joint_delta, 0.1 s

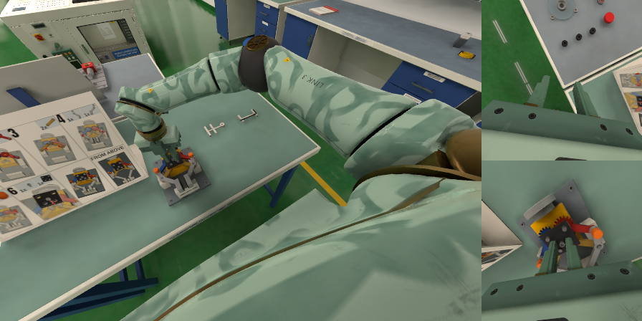R joints 96 5 -108 72 -110 87 61, 508 1 80, 0 -1 -100, -34 -94 1, 16. L joints 106 119 -89 126 -144 103 26, 279 596 231, 29 36 -89, 79 -61 1, 44. Torso joints 354. Base. Camera 121 -37 528, 47 -29 -83, -52 -85 0

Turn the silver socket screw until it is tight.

R512496480502524479224500 B500500500
